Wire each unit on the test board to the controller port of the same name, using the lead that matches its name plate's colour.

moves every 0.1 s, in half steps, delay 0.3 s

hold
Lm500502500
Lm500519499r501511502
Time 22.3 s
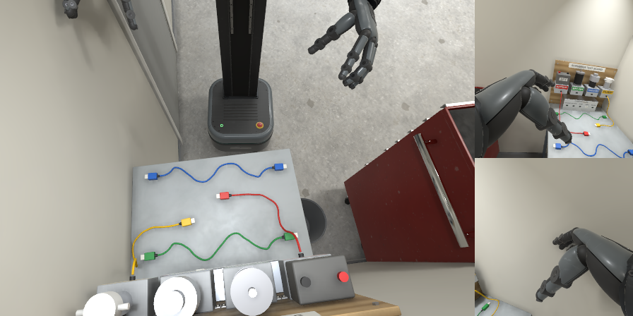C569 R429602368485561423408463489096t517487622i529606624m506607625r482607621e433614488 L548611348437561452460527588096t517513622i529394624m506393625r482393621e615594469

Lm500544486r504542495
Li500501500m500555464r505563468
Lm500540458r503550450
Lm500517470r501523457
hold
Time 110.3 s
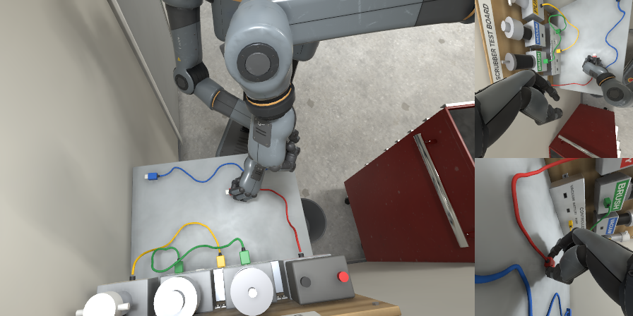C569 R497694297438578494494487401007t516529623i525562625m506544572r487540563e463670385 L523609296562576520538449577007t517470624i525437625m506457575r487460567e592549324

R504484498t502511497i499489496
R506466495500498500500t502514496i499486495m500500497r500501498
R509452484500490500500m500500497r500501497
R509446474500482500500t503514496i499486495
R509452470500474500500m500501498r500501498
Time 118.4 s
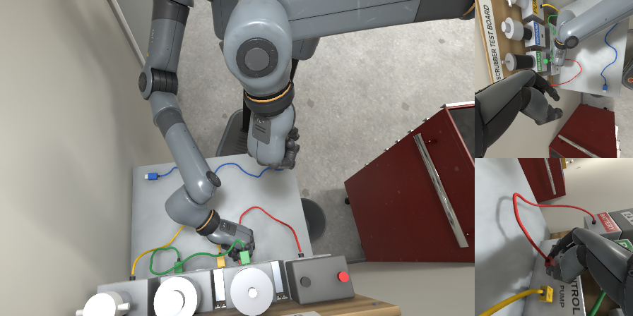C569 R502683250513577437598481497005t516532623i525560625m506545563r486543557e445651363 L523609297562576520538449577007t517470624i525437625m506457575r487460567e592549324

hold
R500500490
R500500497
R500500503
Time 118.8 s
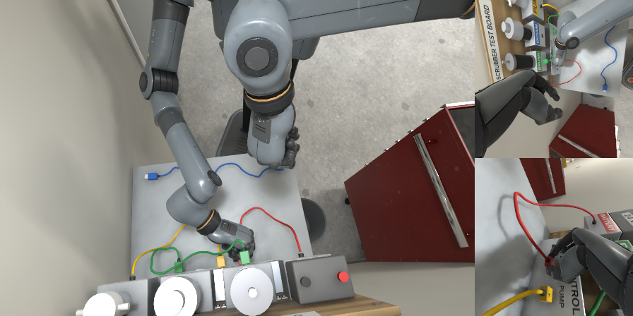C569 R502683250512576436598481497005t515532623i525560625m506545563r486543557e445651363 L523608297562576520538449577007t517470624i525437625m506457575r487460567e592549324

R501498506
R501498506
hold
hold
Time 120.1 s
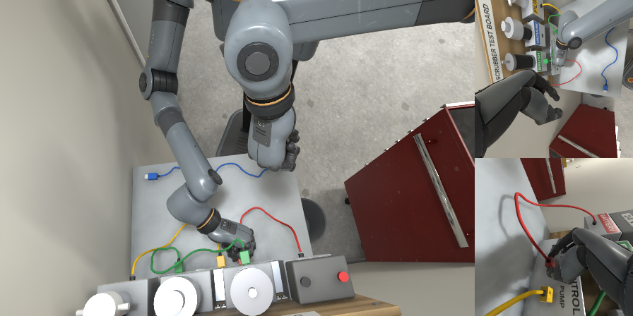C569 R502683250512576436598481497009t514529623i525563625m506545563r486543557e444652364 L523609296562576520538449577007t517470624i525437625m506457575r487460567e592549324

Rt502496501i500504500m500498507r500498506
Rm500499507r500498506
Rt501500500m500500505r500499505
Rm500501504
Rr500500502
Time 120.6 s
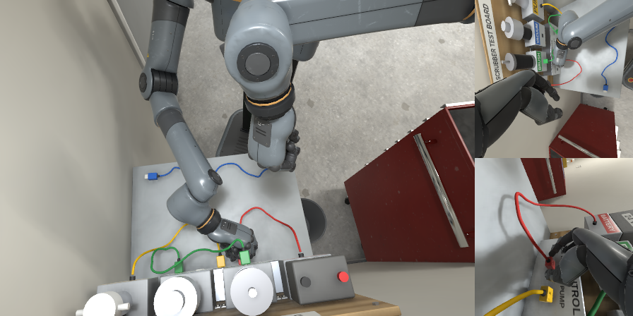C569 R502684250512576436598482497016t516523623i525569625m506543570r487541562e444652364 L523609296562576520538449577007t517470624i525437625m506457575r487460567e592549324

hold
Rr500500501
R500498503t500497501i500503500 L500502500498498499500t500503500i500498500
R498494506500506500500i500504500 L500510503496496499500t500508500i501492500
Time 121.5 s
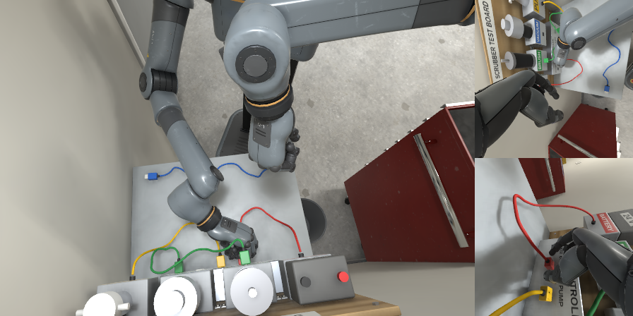C569 R501682252508576436598481491021t516521624i526572625m506544575r487540567e443655368 L524612297561577519536451580019t517478624i526429625m506457575r487460567e592549324

R438454549502536497500 L508578496479488502500e489510487
R431456551504536495500 L507578497479488502500
R425464552504534495500 L508580499479490502500
R424468554504534498500e501522557 L510580500479490502500
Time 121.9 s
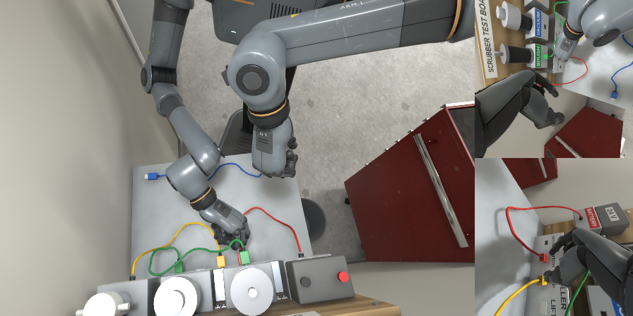C569 R492673261494577436592480467022t516520623i526573625m506544575r487540567e440662380 L525627296560579513529464588022t517480624i526427625m506457575r487460567e590552321

R424472554504534498500 L509580504480488503500
R425478557504534498500 L507578510480488503500
R422486560506534499500 L505578516482488502500e454528474
R421492561506534499500 L504576522484486501500e447532474
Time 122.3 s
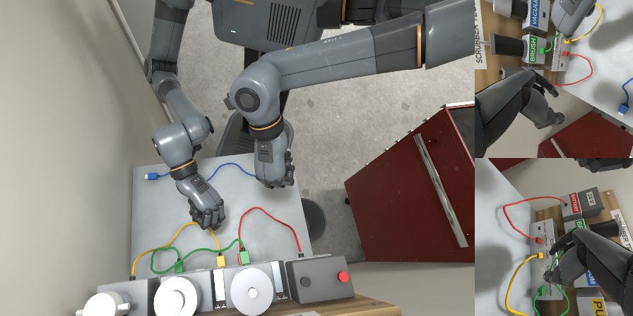C569 R475665273481579441580478444022t516520623i526573625m506544575r487540567e440667393 L527645296558581505522479595022t517480624i526427625m506457575r487460567e585557316

R424504564506534499500 L504574532484484501500e443538473
R430514563507536500500 L505570538484484501500
R436526562506536502500 L504566545486484499500
R443536562506534502500 L503560551487482501500
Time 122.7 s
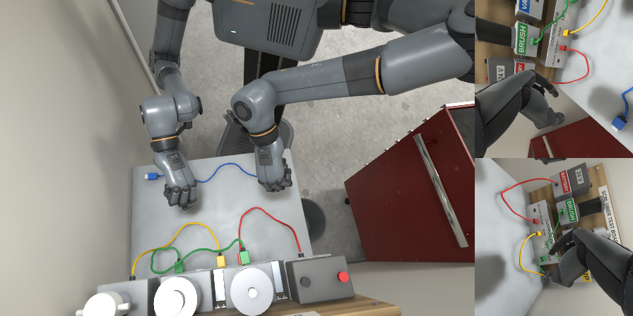C569 R457662287468581450562478425022t516520623i526573625m506544575r487540567e440670406 L528662300557583501512491599022t517480624i526427625m506457575r487460567e573564310

R453548558506534505500 L503554554487482501500
R463556552506536505500 L503550551488482499500
R472562542506534505500 L504542542491484499500
R481562533505534504500 L506534529491488499500
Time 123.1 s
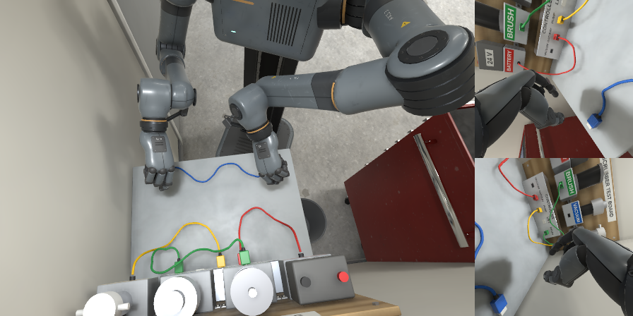C569 R443668301456582464540482410022t516520623i526573625m506544575r487540567e445672420 L529676310556583499499502600022t517480624i526427625m506457575r487460567e560576306

R489552522505530504500 L505524516493492500500
R495540511503526502500 L504516508496494499500
R495526504502518501500 L502508501497496500500
R497516500502512501500e504502495
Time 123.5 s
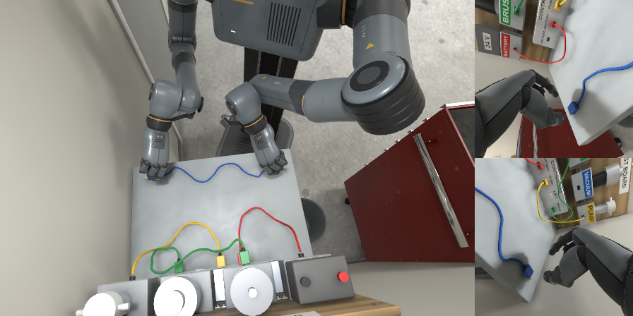C569 R437681310447582480515486402022t516520623i526573625m506544575r487540567e455673427 L530685318557582498488510599022t517480624i526427625m506457575r487460567e552585305

Re494500495
hold
hold
hold
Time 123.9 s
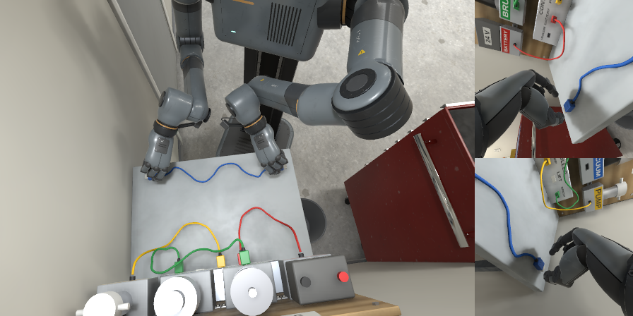C569 R436687311444582488503488401022t516520623i526573625m506544575r487540567e458674427 L530687318557582498486512598022t517480624i526427625m506457575r487460567e551587305

hold
R496508495500506500500t501504500i500496500 L501508498500496500500t500496500i500502500e490500503
R493518493500510500500t501508499i499492498m500500498r500500498 L502518497498492499500t500492499i499506499m500500499r500500499e493514500
R491528491500512500500t500501500i500499500m500500501r500499500e493502490 L504526495498490499500t500497500i500502500m500499500r500499500e496522499
R493532493500512500500m500500501r500500501e477498491 L505530496500490500500t500502500r500500501
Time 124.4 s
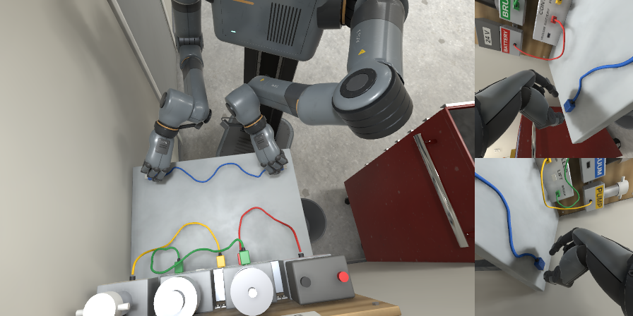C569 R436687311444582488503488401022t516520623i526573625m506544575r487540567e458674426 L530687319557582499485512598022t517480624i526427625m506457575r487460567e551587305

R495528494500510500500r500500501e485498494 L502528497500492500500m500500501r500500501
R497522498500506500500 L503522500500494500500
R500514500500504500500 L502512501
hold
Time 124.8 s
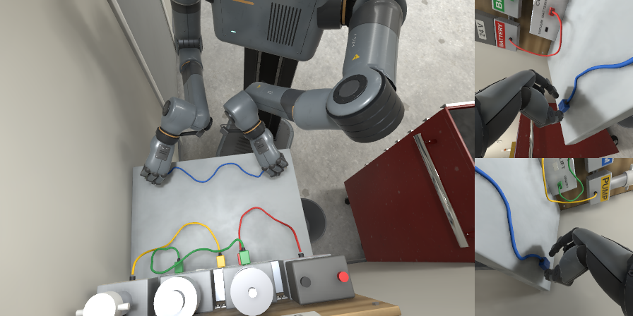C569 R434693310443582494493488401018t517523623i526570625m506544575r487540567e456674424 L531692318557582502478512597017t517477624i526430625m506456575r487460567e550592305

Rt501500500
Rt501503500i500496500 Lt500497500i500503500
Rt501505500i499494500 Lt500495500i499505500
Ri499494500 Lt500495500
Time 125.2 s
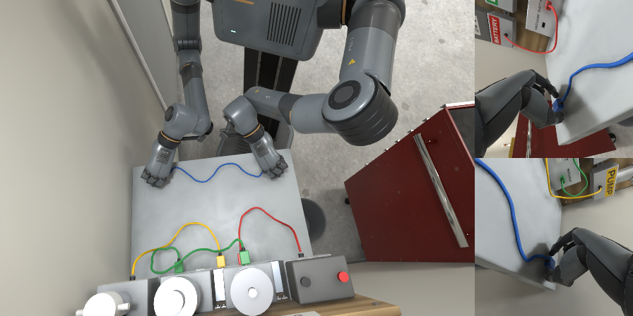C569 R434695309443582495491488401019t516522623i526571625m506544575r487540567e456674423 L531695318557582503477513596019t517478623i526430625m506456575r487460567e549593305

Rt501504500i500494499 Lt500495500i499505500
Rt500503500i499493499 Lt500496500i499505500
Rt500503500 Lt500496500i499506500
Rt500504500i500498500 Lt500499500
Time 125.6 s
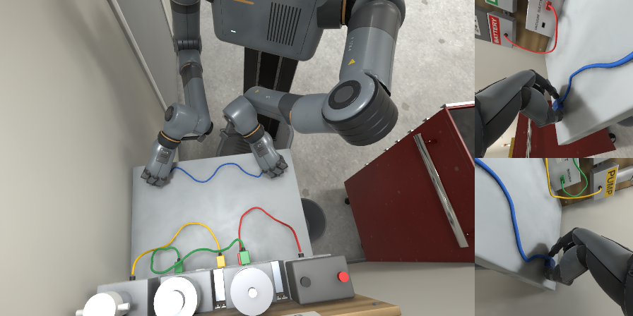C569 R434695309443582495491488401012t517527623i525566625m506544575r487540567e456674423 L531695318557582503477512596012t517473624i525434625m506456575r487460567e549593305

Rt501502499i500497499 Lt501497499i500504498m500500499r500500499
Rt501506499i500493498m500500497r500500498 Lt501493498i499508497m500500497r500500497
Rt501509497i499490496r500500497 Lt501492498i499507498
Rm500500497r500500497 Lt501496499i500503499m500500497r500500497
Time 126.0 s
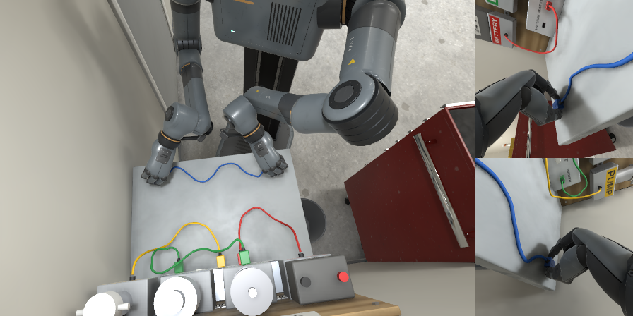C569 R434695309443582495491488401008t516529624i525562625m506544575r487540567e456674424 L531695318557582503477513596008t516471624i525438626m506456575r487460567e549593305

Rt501510498i499489497m500500497r500500497 Lm500500497r500500497
Rt502506499i500493498m500500497r500500497 Lm500500497r500500497
Rt502505499i500494499m500500497r500500497 Li500504499m500500497
Rt502507499i499493498m500500497r500500497 Lr500499498
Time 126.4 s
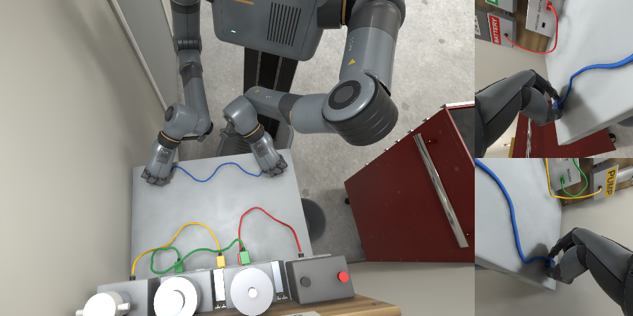C569 R434695309443582495491488401007t516530623i525561624m506544572r487540564e456674424 L531695318557582503477513596007t516471623i525438625m506456572r487460564e549593305

R498498499t502508498m500500497r500501498 L500498500t501495499i500506499
R501484496t502515496i499486495 L498482496t501490498i499510497m500500499
R504464491500498500500t503520493i499481492m500500498r500501499 L497462490t502487496i499513495m500500497r500499498
R510444480500494500500t503513496i499487495m500501498r500501498 L498442476501506498500t502487496
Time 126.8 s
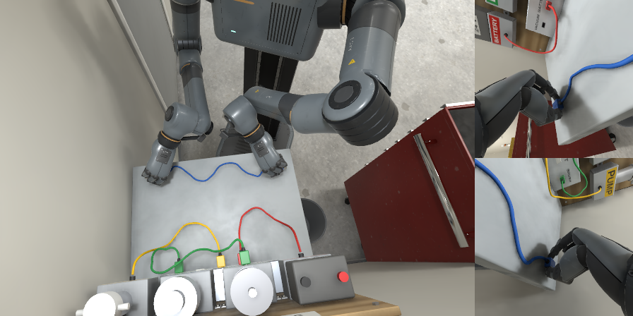C569 R434695310443582495491488401007t516529623i525561625m506544568r487540560e456674423 L531695318557582503477513596007t516471623i525438625m506456568r487459560e549593305

R515428466500486500500m500501498 L495430462501512498500t503486496i499514495m500500497r500499498
R520424455502476501500i499487495r500501498 L493428448506522499500m500499498r500499498
R524426450503468500500m500500499 L490434439511530498500t504483495i499517494
R526434450504464498500 L489446440515532496500t504480494i498520492e545440513
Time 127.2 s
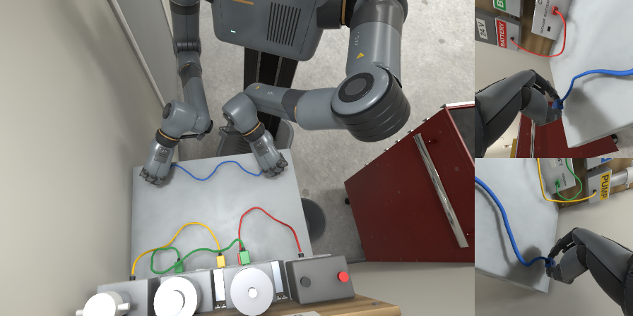C569 R435686306443582493495488401006t515530623i525560625m506545565r487542558e455674417 L531685314558582502480512597006t515470623i525439625m506456566r487458558e555583305

R527442453504464498500t504515496i499486495 L487460443515532496500t504477492i498522490e542452513
R527450456504464498500t504518495i498483493 L484470447516532499500t505474491i498525489e543466512
R532454456504464498500t504521493i498480491 L485476449517532500500t507472489i498527487e545474510
R533456457504464498500t505524492i498477490 L484482451517534500500t508471488i498528486m500500499
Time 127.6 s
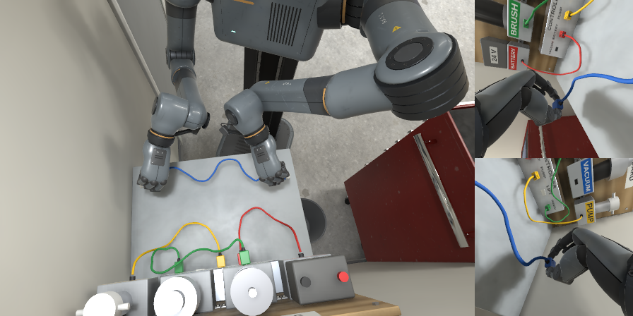C569 R441670295447582482519490402007t515530623i525560624m506545564r486542557e449672404 L528672301559581496501503600006t515469623i525439625m506455564r486457557e565570307

R532460459505464496500t506526490i498475488 L482488453516534502500
R532462459504464495500t507529489i498472486 L482494453512534504500
R534464460502464497500 L481496454510536507500
R535466461502464497500 L482500457506536509500
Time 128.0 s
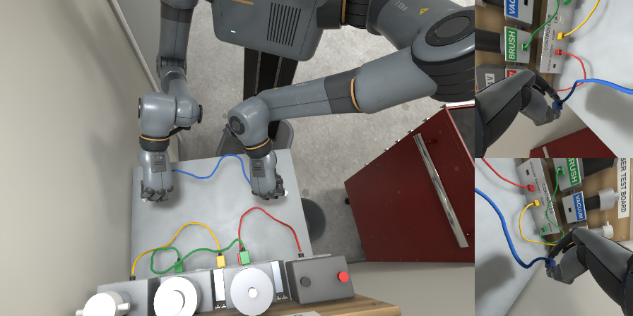C569 R448660285454584471545493411006t514530623i525560624m506545564r486542557e444668391 L524667290558581492527490596004t513468623i525440625m506455563r486457557e574566309

R538468461501464496500t509528489 L482504460500534510500
R537472463498464496500 L484508464496534512500t510472488i498529485e544528497
R534474463495464496500 L484510464493534513500e550536496
R536474464495462496500 L485512467489534512500e550544496
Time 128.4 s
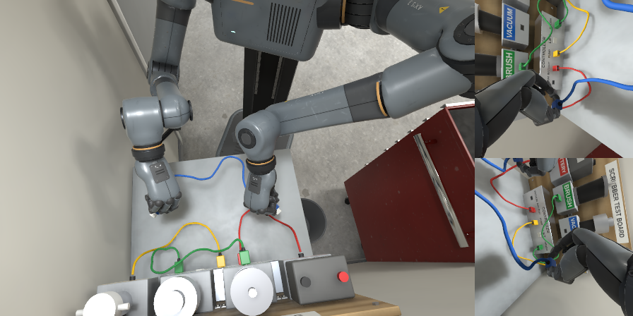C569 R456652276466586461568494427005t513531623i525560624m506545564r486542557e441662380 L520666279551584482552487585004t513468623i525440625m506455563r486457557e582567310

R536476464497462498500 L487512471487534511500e546544498
R535480466494464498500 L487514471487534511500
R533484467494464498500 L487514473485532511500
R529486469494464498500 L489516475486532509500
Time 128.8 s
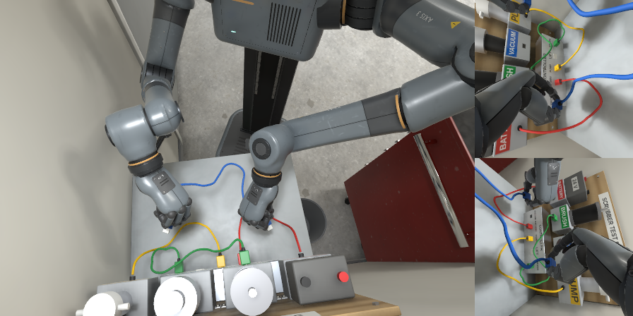C569 R465646267480585451586491449005t514531623i525560624m506545564r486542557e440656371 L516669272537586466573496568004t514468623i525440625m506455563r486457557e592575309

R527490470494466498500t510529488 L490516476487534508500t511471488
R520494472496468499500 L495512476488532506500
R514496478497472500500 L498510482492526504500
R507498487497480500500 L499508487496520502500
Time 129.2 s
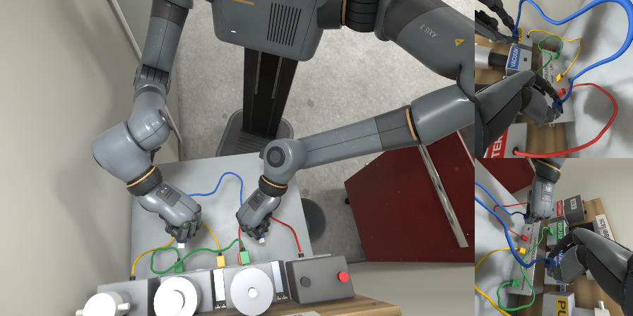C569 R473642260496583444596488475005t514531623i525560624m506545564r486542557e439650364 L512672265521584449588507548005t514468623i525440625m506455563r486457557e598582310

R502500494498488499500t508526490i498474487 L500504493499514502500t507477492i498523490r500500499
R500502497t507518494i498481492m500500499r500501499 Lt506484496i499516494m500500499
R498500499500498500500t507512497i499487495 L500500500t506486496i499514495
Lt505485496
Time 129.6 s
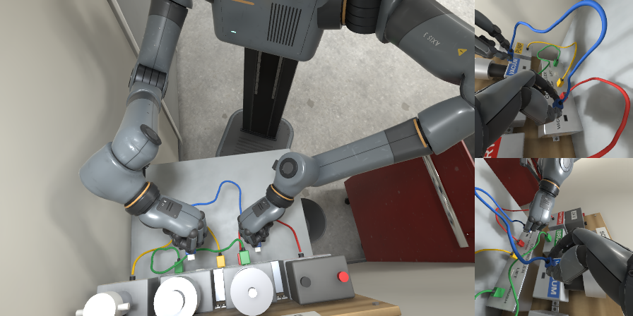C569 R476642255506582443599488493005t516531623i525560625m506545564r486542557e439646360 L511674261509581442595511530005t517469623i525439625m506455563r486457557e602586311

Rt504514496 Lm500500501
hold
hold
R500506497 Lt502484495
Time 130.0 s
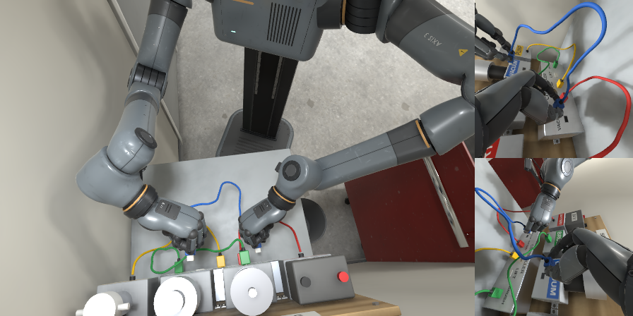C569 R476642255507582443599488495007t519529624i525560625m506545563r486543556e439645359 L511674261508581442595512529007t519471624i525439625m506455562r486457556e603586311

R496516495502498501500
R494526491503498502500
R493532490503498502500
R494532488504498501500t502514496r500500501
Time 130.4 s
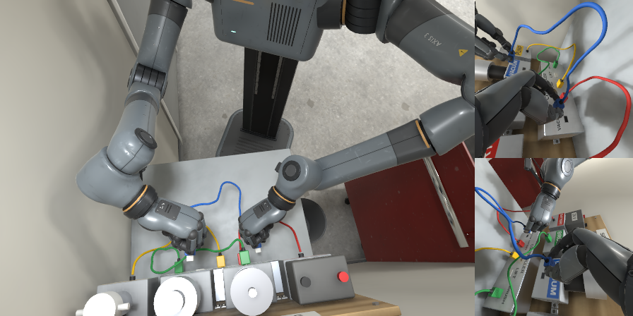C569 R475643255507582443599488495007t519529623i525561625m506545563r486543556e439645359 L511674261508581442595512529007t518470624i525439625m506455563r486457556e603586311

R494528488504498501500
R497518490
R499508492502498501500
R500502493 Lt502485496
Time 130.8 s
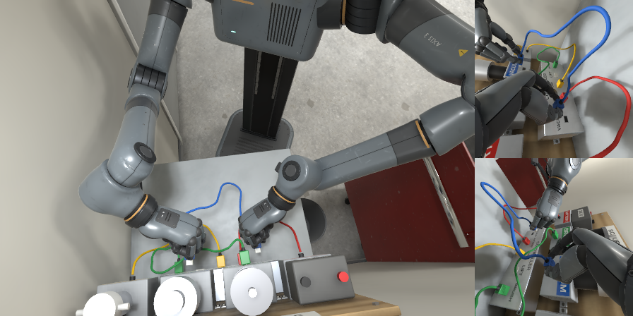C569 R474650252507583445599489497007t518529623i525561625m506545563r486543556e440644358 L511674261508581442595512529007t518470624i525439625m506455563r486457556e603586311

R501500496
hold
hold
Rt501514496
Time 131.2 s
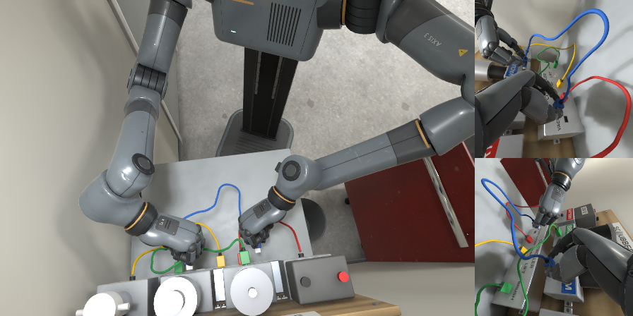C569 R474652250508584446599490498007t518529623i525561625m506545563r486543557e440643357 L511674261508581442595512529007t518470624i525439625m506455563r486457556e603586311

hold
hold
hold
hold
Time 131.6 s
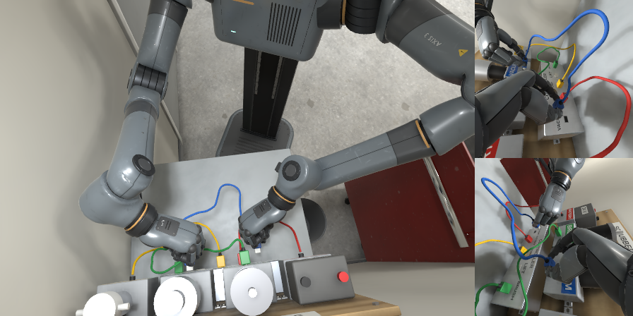C569 R474652250507584446599490498007t517529623i525561625m506545563r486543557e440643357 L511674261508581442595512529007t517470624i525439625m506455563r486457556e603586311

R501500498500502497500
R501502496499502494500
R499502494
R500500493
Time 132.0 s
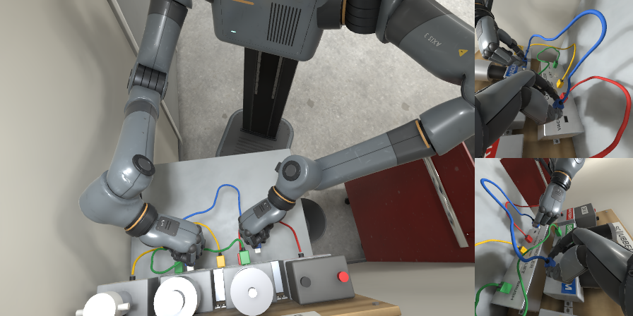C569 R474652250508584446599489497007t516530623i525561625m506545563r486543557e441643357 L511674261508581442595512529007t517470624i525439625m506455563r486457556e603586311

R503498492
R504500491
R504500488t504517495i499484494
R503502485t503520494i498481493
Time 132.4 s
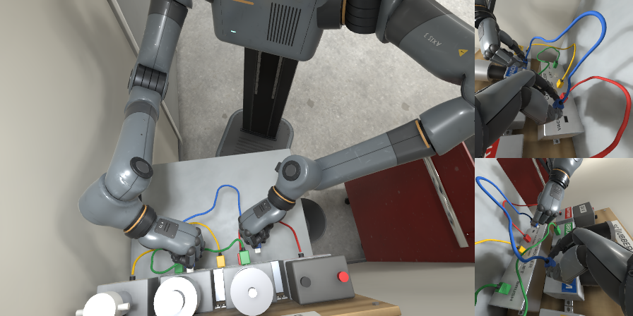C569 R474652249509584446599487497007t516530623i525560625m506545563r486543557e441642356 L511674261508581442595512529007t517470624i525439625m506455563r486457556e603586311

R502502487t503523492i498479490
Rt503526491i498476489
R502500494t504529489i498474487 Lt502485495i499513495
Rt505530488i498473486
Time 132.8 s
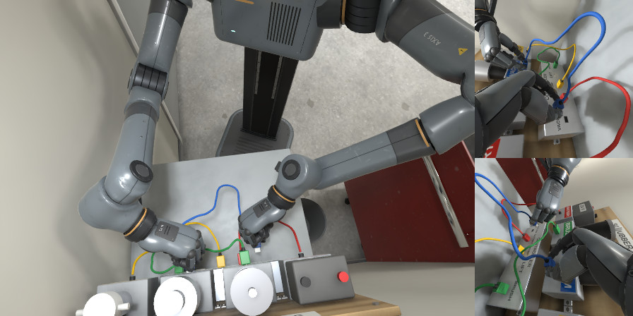C569 R474652247509584446599487497007t517530623i525560625m506545563r486543557e442641355 L511674261508581442595512529007t517470624i525439625m506455563r486457556e603586311

hold
hold
hold
hold
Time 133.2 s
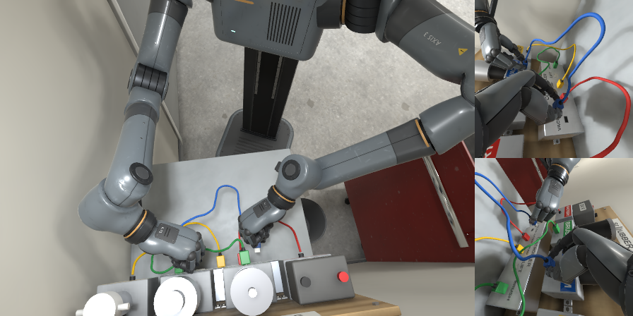C569 R474652247509584446599487497006t515530623i525559624m506545563r486543557e442641355 L511674261508581442595512529006t516469623i525439625m506455563r486457556e603586311

hold
hold
hold
hold
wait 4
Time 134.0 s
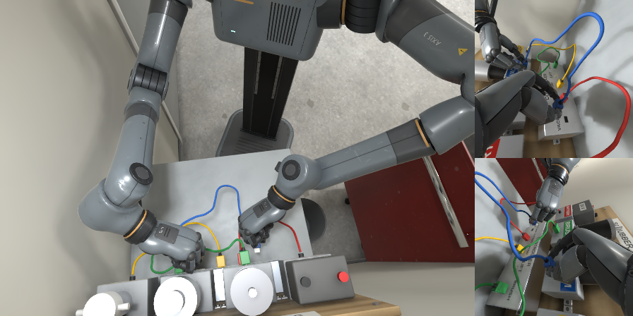C569 R474652247509584446599487497006t515530623i525559624m506545563r486543557e442641355 L511674261508581442595512529006t516469623i525439625m506455563r486457556e603586311

hold
R503502492496500499500
R504502491491500499500t509537483i498468482
R503502490487500498500t509538481i497466480
R504504488487500498500t509539481
R503504485487500498500
R503504485488500499500
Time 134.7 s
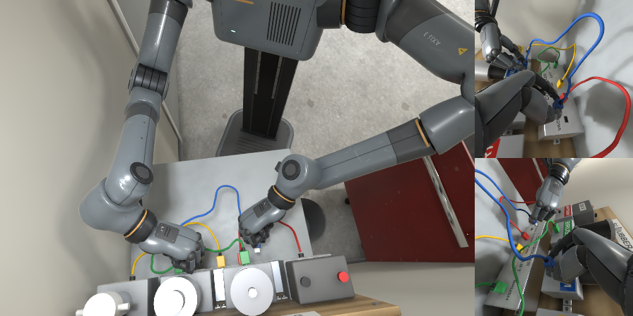C569 R474652246510581443599486497006t516530623i525559624m506545563r486543557e442643356 L511674261508581442595512529006t516469623i525439625m506455563r486457556e603586311

R504502488493500500500
hold
hold
hold
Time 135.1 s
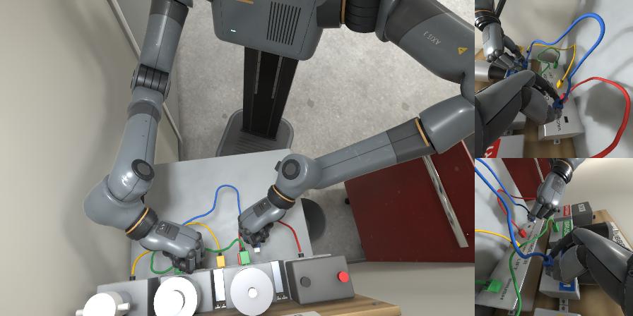C569 R474652245511576436599485498006t516530623i525559624m506545563r486543557e442645358 L511674261508581442595512529006t516469623i525439625m506455563r486457556e603586311

R501502496
R500500500
R499500504
R500498507
hold
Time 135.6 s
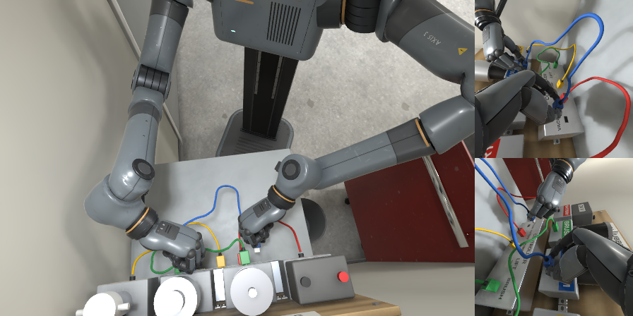C569 R474652245511576436599484498006t516530623i525559624m506545563r486543557e442645358 L511674261508581442595512529006t516469623i525439625m506455563r486457556e603586311

R501498506
hold
R501498506 L499498502
hold
R500500503
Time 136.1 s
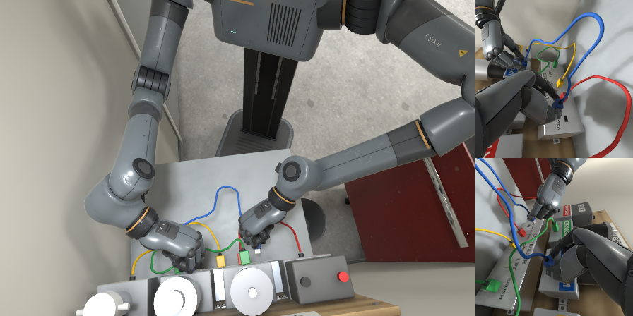C569 R474652245511576436599484498006t515530623i525559624m506545563r486543557e442646358 L512674260508581442595512529006t516469623i525439625m506455563r486457556e603586311

R500500500t507530487i498473486
Rt502511497i499490496 L500498503
Rt500499500i500501500 L502500501
Rt500499500i500501500
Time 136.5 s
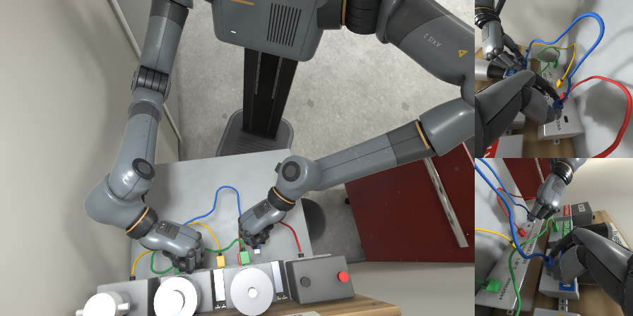C569 R474652245511576436599484498006t515530623i525559624m506545563r486543557e442645358 L511674261508581442595512529006t516469623i525439625m506455563r486457556e603586311

Rt500499500i500501500
R500500500t500498500i500501500
Rt501495500i501505500m500500502r500499501
Ri501507500m500500506r500499505
